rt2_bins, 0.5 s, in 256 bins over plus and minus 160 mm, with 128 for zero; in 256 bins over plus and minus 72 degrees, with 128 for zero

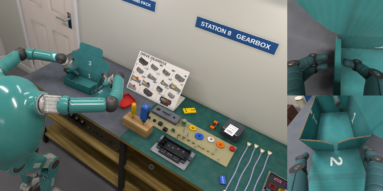R 566 -222 43, 1 71 -71, 100 -1 0, 126, tips 0 -76 145, 12 75 146, -12 75 146. L 609 43 27, 47 -1 -88, -1 -100 0, 32, tips 0 25 130, 12 -24 130, -12 -23 130. Base. Camera -694 -1099 1273, 71 29 -64, 44 -89 9

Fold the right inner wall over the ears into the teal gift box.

0 119 120 140 119 107 151 41 128 140 128 128 117 128 128 116 128 111 127 163 128 126 128 118 128 143 138 128 111 141 128 110 141 128 128 128
